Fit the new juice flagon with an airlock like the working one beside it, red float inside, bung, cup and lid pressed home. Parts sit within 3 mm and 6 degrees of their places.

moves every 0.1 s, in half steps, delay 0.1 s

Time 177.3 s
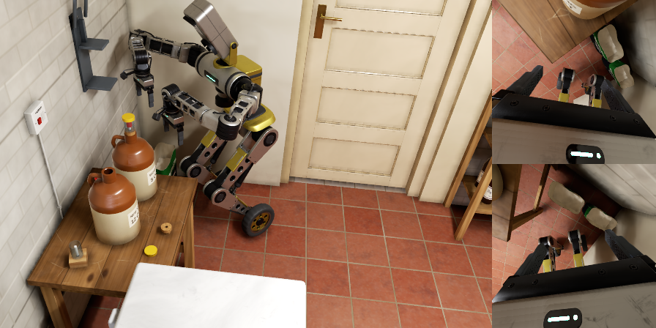C539 R398783717500600500442500582110e382739787 L436792657500600500442500582110e494748615

hold
R505496493 L504496496
R516488482 L509488491
R531474463 L518478482
R545462445 L527466471
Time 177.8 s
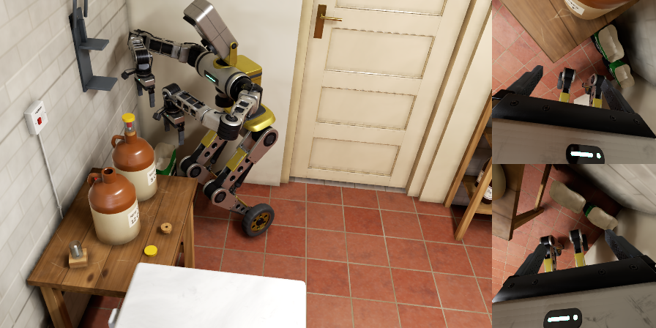C539 R401781713500600500442500582110e382737781 L438789655500600500442500582110e497747614

R556456434 L535456462
R561452430 L542450456
R565450425e525454409 L546446453e562470494
R565448423 L546444451e564466496
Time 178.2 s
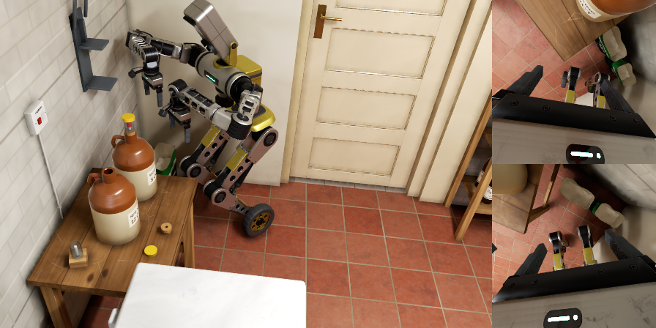C539 R412772700500600500442500582110e383732767 L446780647500600500442500582110e505745613

R565448425 L546444453e558468500
R563450426 L544446454e557472503
R561452428 L540450456e551472505
R558454434 L537458462e543474508
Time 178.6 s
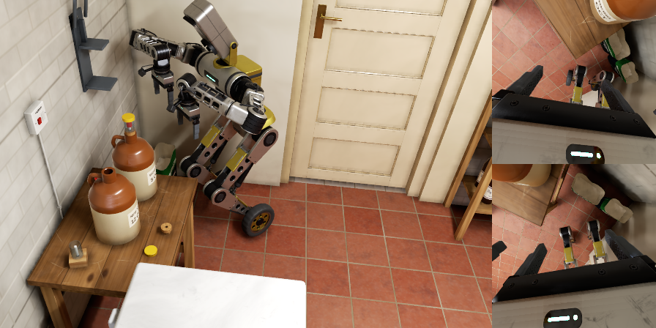C539 R426761684500600501442500582110e392722748 L455768637500600500442500582110e518738612

R545464447e549472449 L527468471
R531476463e541470472 L518478482
R516486480e525476490 L509486491
R505494493e510490497
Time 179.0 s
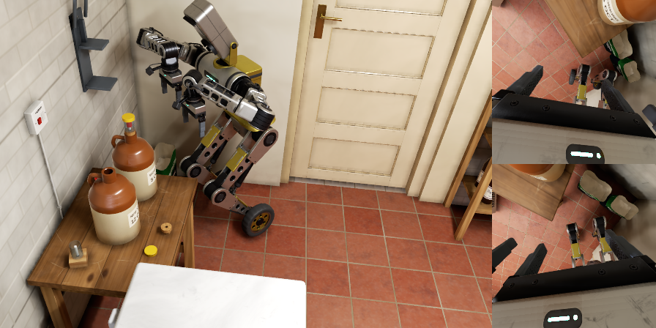C539 R435754674500600500442500582110e403716737 L461762632500600500442500582110e525734613

R500500498e500498500
hold
hold
B500500502
B500500507
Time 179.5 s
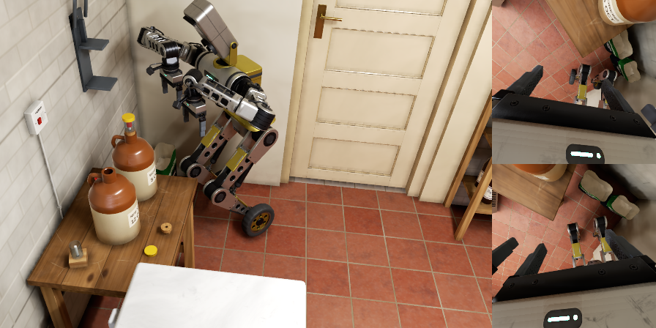C539 R435753673500600500442500582110e404714736 L461761631500600500442500582110e525734614

B501500514
B501500521
L500500498 B501500528
B501500535
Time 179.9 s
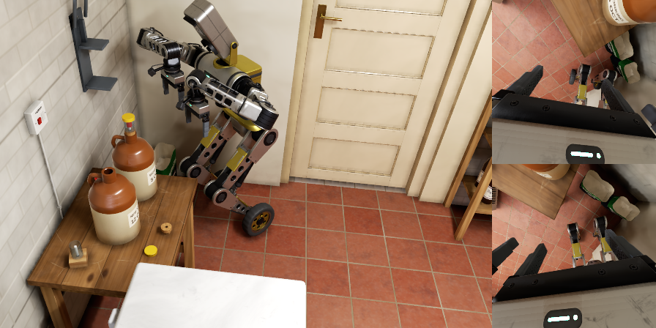C539 R437753671500600500439500579110e404715733 L465762630500600500439500579110e530734615

L502500500 B501500541
B501500547
R502500500 B502500553
B502500559
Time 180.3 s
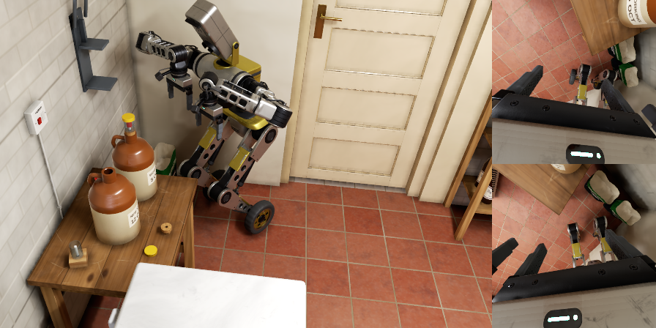C539 R446753664500600500430500571110e405715721 L478762627500600500430500571110e544734619

B502500563
L502500500 B502500568
B503500572
B503500575
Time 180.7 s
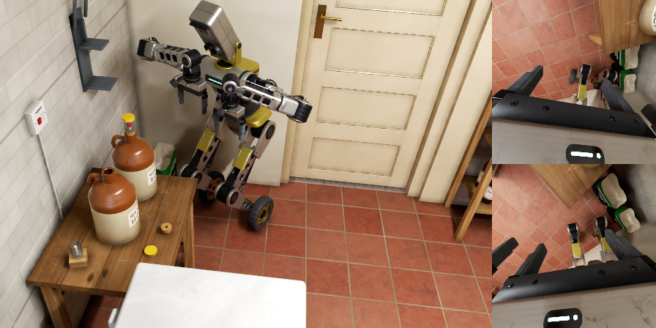C539 R460753655500600500418500557110e409715704 L498761624500600500418500557110e565734630

B503501578
R502500500 B502501581
B503500583
B503500584
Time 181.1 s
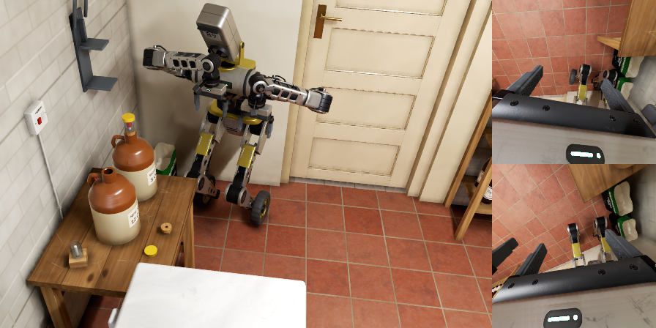C539 R480753648500600500407500536110e419715683 L524762627500600500407500536110e588734648

B503500585
B502500585
B503500584
B503500583
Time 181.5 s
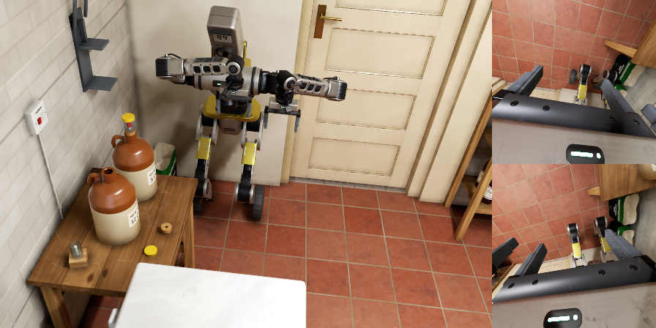C539 R502753646500600500401500511110e435715665 L550762637500600500401500511110e607734673

B503500581
B502501579
B502501576
B503500572
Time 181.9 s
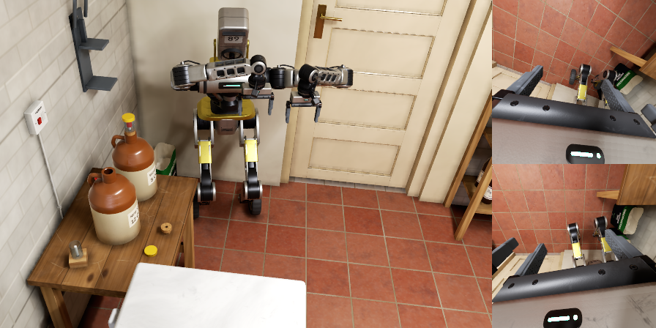C539 R524753649500600500401500487110e453715651 L573762652500600500401500487110e618734701

B503500568
R498500498 B502500564
B502500560
B502500555
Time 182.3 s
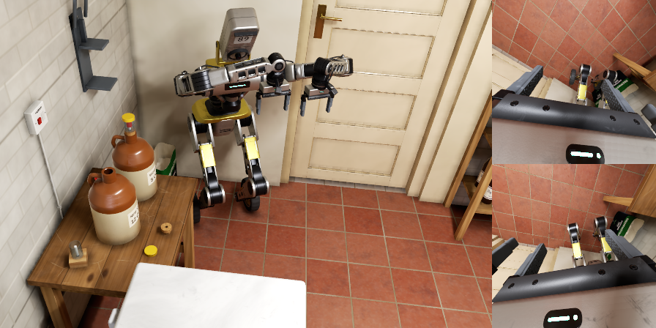C539 R541753656500600500406500466110e472715643 L588762669500600500406500466110e622734726

B501500549
B501500542
B501500536
L500500498 B501500529
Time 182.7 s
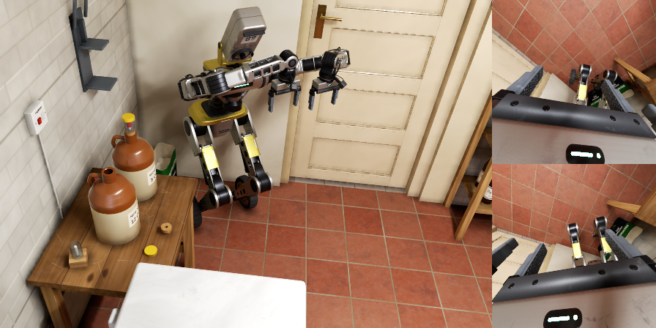C539 R553753664500600500413500451110e488715640 L597761685500600500413500451110e622734748

L500500498 B501500522
B501500516
R498500498 L498500498 B500500509
B502500502
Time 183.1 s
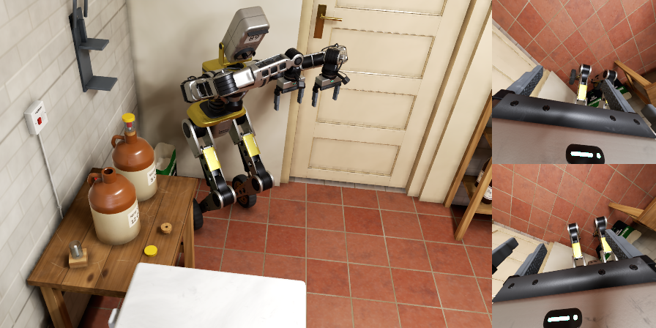C539 R557753667500600500416500446110e492715639 L600761690500600500416500446110e621734754

B508500497
B517500493
L502502498 B526500490
B535500486
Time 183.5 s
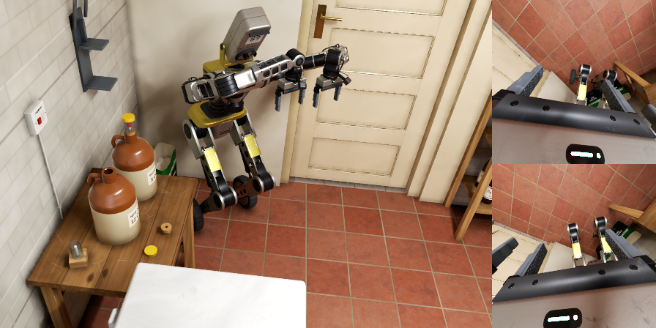C539 R558753664500600500415500447110e494715636 L601761687500600500415500447110e623734750

B543499483
B551499481
B557499479
B561499476
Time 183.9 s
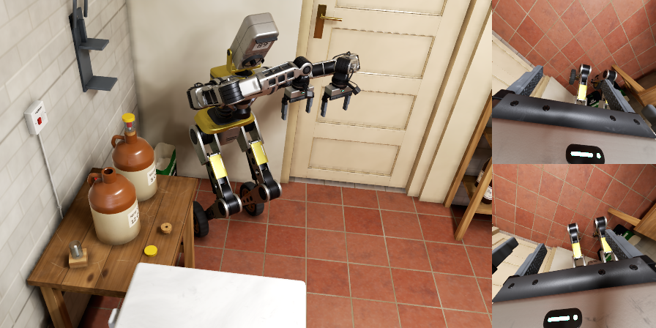C539 R564753646500600500413500451110e498715621 L608761667500600500413500451110e633734729

R500500498 L500500498 B565498474
B568498474
B569498474
B569498473
